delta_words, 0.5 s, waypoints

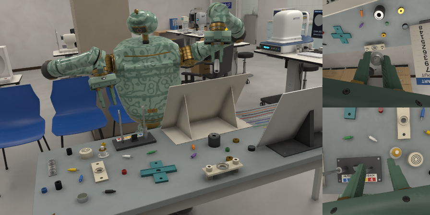R -250 384 1150, 21 91 -37, -87 1 -49, 40. L 221 239 1205, -10 91 -40, 99 4 -15, 21. Base. Camera 603, -2 34 94, 100 7 0

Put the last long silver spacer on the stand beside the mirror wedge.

R right 0 tipaway 0 L left 1 close 21 B519356577
